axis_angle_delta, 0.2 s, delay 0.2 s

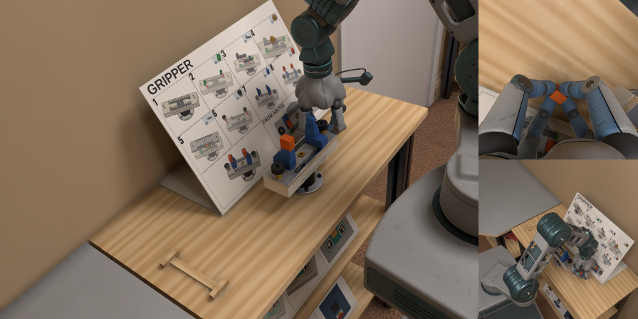R 468 -102 23, -5 0 -100, 11 99 -1, 17, tips 0 -18 157, 16 0 157, 0 17 157, -16 0 157. Base. Camera -123 581 722, 62 -46 -64, -68 -72 -14

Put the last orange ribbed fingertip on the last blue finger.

position: 1.0 0.8 5.2; rotation: 0.03 -0.09 1.00 20.3; gripper: 0.2; thumb: 0.0 1.1 -0.5; index: -1.7 0.0 -0.9; middle: 0.0 -1.8 -0.9; ring: 1.5 0.0 -0.8
base: 0.0 0.0 0.0
